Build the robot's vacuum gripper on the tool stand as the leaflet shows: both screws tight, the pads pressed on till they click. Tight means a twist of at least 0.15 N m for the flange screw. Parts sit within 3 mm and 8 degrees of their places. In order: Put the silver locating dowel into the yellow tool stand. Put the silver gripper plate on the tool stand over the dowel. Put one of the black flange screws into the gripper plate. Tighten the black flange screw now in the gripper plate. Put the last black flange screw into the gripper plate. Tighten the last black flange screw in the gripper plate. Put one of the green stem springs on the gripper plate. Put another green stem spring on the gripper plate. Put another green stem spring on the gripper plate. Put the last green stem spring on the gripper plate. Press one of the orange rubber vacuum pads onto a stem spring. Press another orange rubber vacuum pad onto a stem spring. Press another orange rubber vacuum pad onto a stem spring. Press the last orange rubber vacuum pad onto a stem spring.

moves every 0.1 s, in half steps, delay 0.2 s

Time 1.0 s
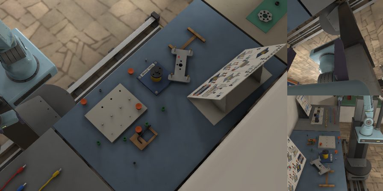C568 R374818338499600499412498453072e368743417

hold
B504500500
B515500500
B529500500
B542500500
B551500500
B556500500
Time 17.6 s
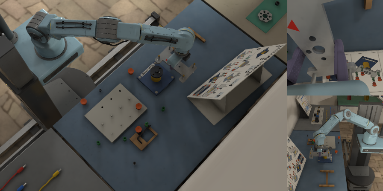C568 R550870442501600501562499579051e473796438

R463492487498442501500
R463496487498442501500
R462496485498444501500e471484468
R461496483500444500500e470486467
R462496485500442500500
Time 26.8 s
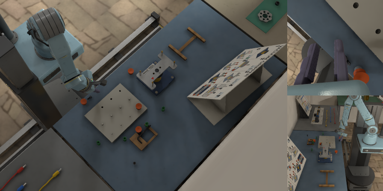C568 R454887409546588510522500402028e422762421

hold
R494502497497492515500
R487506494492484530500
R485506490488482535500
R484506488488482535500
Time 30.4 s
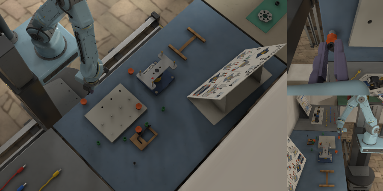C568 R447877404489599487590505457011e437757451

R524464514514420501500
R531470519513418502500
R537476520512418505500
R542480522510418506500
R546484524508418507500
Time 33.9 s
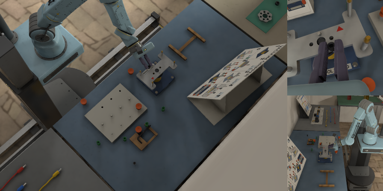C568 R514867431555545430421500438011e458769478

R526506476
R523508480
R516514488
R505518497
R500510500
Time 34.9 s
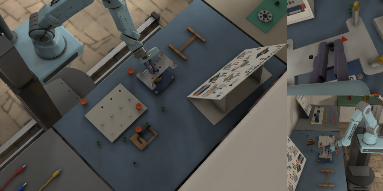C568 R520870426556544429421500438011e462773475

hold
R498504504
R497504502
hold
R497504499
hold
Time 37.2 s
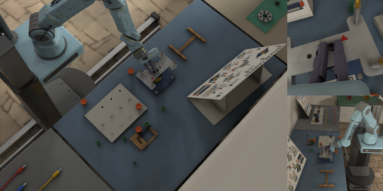C568 R520872426555545430421500438011e463774475

hold
R501500502500500500510
hold
hold
hold
R495496507503500501500
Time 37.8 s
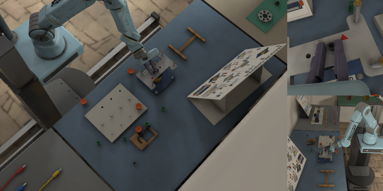C568 R520872426555545429421500438022e463774475

R485490518504500502500
R485486518512500509500e468468484
R491490505526498522500e456458447
R499492494536498528500e452460440
R502494496533498525500e465472462
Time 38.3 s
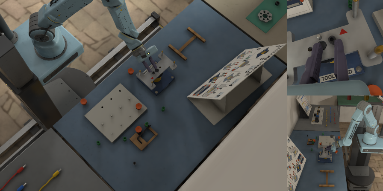C568 R518870429552552433421499438022e457768471

R504496500525498520500
R503496498522498518500e484490479
R502496496522500518500
R502496496521500516500e485494458
R502496499521498516497
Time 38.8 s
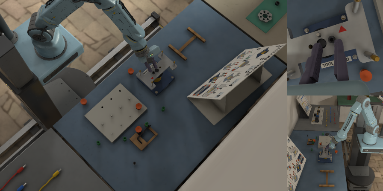C568 R518869428539577450423499437022e451764463

R500496496523498517500e484502428
R501496497525500520500
R501496497526500522500
R502496499525498520500
R502494499530498524500
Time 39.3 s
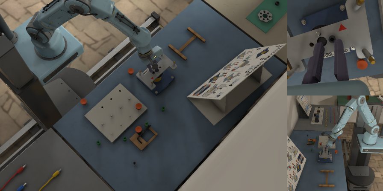C568 R519868427525591468423499436019e447765445

R502494496539496533500
R502500496537496529500
R502514499524498518500
R499518503510500510500
hold
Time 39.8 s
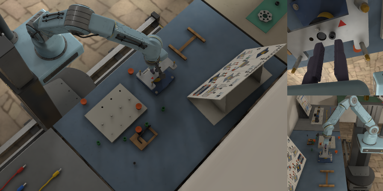C568 R519867426503600497425500434019e449774429

R499502498
R499500498500500500500
hold
R499506498
R498514497
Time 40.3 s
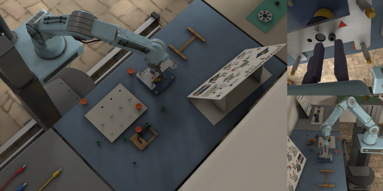C568 R519869427500600500425500434019e450775428

R499516494500480500500
R501508495500446500500
R502506496502442499500
R502510499500468500500
R501512502500492500481
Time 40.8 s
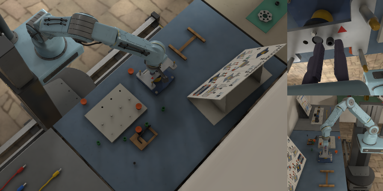C568 R519871426500600500443500418019e450777425

R502508503
hold
R500502500
R500504500500524500500
R498504501498566501500
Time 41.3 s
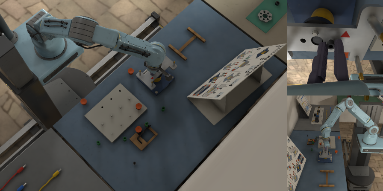C568 R520873426500600500450500413012e451778425

R498504504499598503500
R498504504499608503500
R498504504498610501500
R499504505498610501500e508490530
R500504504498612501500
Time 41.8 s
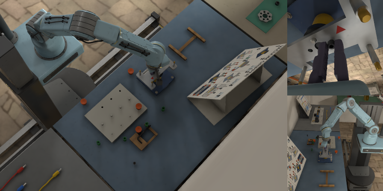C568 R519873427500600501405500470012e453775432

R500504504499616503500
R502504503499616503500
R502504503499618503500
R504504502499616503500
R504504502499618503500
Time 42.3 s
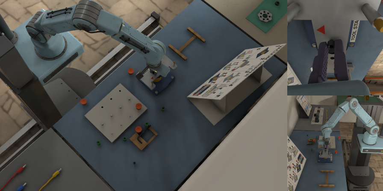C568 R519873428500600501421500561012e455773440

R505506501499618503500
R504506500499618503500
R506506499499618503500
R505506497501616502500
R505506497501616502500
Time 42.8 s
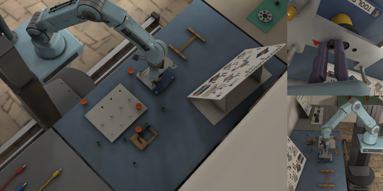C568 R521873429500600500518500598012e459773451

R504506495501616502500
R502506496499616503500
R501506495499618503500e519514533
R501506495501618502500
R499506494500616500500
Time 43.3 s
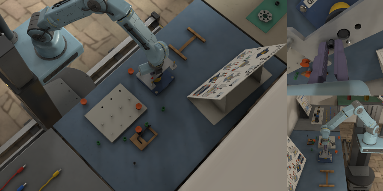C568 R522873428500600500596500529012e464776462

R499506494500616500500
R497506495500616500500
R498506497499616503500
R496506498499616503500
R496506498500608500500
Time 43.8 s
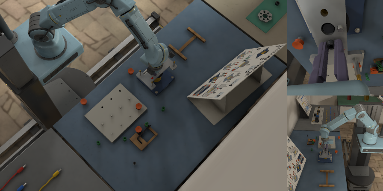C568 R521873426500600500561500421012e470782474

R499506498499564498500
R502506499498522501500
hold
hold
R502504496499500498510
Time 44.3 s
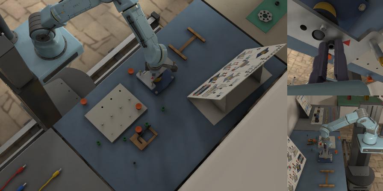C568 R520873426499600500504500400011e472785479

R502502496499492498506
R503500498500452500500
R505498501502410499500
R508500502501388497500
R507500505499386498500
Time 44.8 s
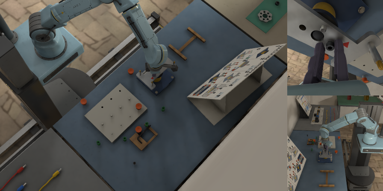C568 R521874425499600500519500402018e472784478

R506498506500388500500
R504498507500386500500
R501500506502386499500
R500500509502386499500
R498500508500386500500
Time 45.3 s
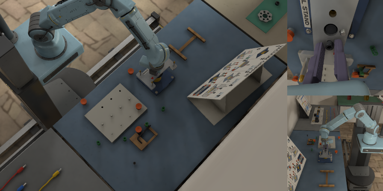C568 R522874427500600500598500481018e466778465

R496500509499386498500
R495500507501388497500
R493500504502386499500
R493498504500386500500
R495500503499388498500e481494458
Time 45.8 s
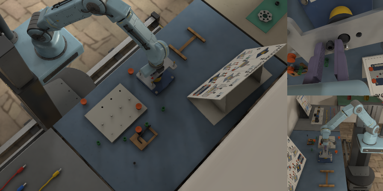C568 R522874429500600500570500571018e462775457

R494500501499388498500
R491500496502388499500
R492500498502388499500
R494500497500388500500
R494500497499386498500
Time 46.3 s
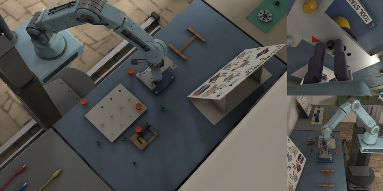C568 R520874429500600500469500595018e457773446

R494500494502386499500
R497500490502388499500
R500500491502390499500
R501500493502390499500
R502500492501392497500
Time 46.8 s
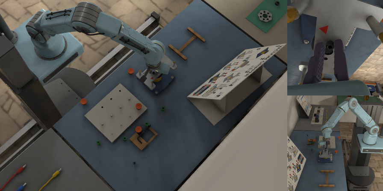C568 R518874428500600500402500518018e454774435

R503500494501392497500
R504500495500392500500
R504500495500424500500
R501502497500470500500
hold
